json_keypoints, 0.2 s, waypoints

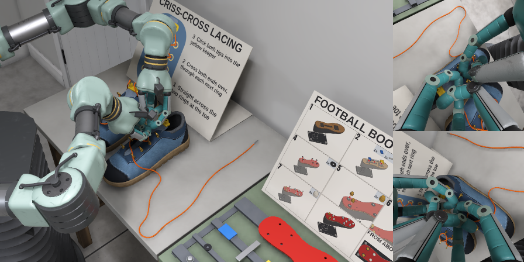R 527 30 138, 49 36 -79, -64 -47 -61, 7, tips 0 24 111, 6 1 144, -5 1 144. L 541 45 138, -16 -42 -89, -81 -46 36, 10, tips 0 -28 100, 6 -2 144, -5 -2 144. Base. Camera 543 -878 1000, 9 71 -70, 99 -13 0
{"right": {"points": [468.6, -13.2, 233.7, 536.0, 36.8, 146.8, 518.3, 24.0, 130.1], "thumb": [0.0, 23.9, 110.8], "index": [5.7, 1.3, 144.4], "middle": [-5.3, 1.4, 144.3]}, "left": {"points": [560.1, 95.4, 244.6, 529.4, 37.7, 142.9, 553.5, 51.4, 132.2], "thumb": [0.0, -27.5, 100.4], "index": [5.6, -2.0, 144.2], "middle": [-4.7, -2.0, 144.3]}, "base": [0.0, 0.0, 0.000]}

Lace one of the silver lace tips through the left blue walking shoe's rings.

{"right": {"points": [468.7, -13.5, 233.5, 538.6, 38.5, 149.1, 515.5, 21.8, 127.3], "thumb": [0.0, 23.8, 111.4], "index": [-11.3, -1.5, 134.1], "middle": [11.1, -2.9, 133.4]}, "left": {"points": [560.3, 94.7, 244.3, 523.8, 34.4, 144.9, 558.3, 53.9, 129.5], "thumb": [0.0, -27.6, 100.3], "index": [13.7, -6.3, 143.9], "middle": [-13.0, -7.3, 144.1]}, "base": [-0.1, 0.0, -0.001]}
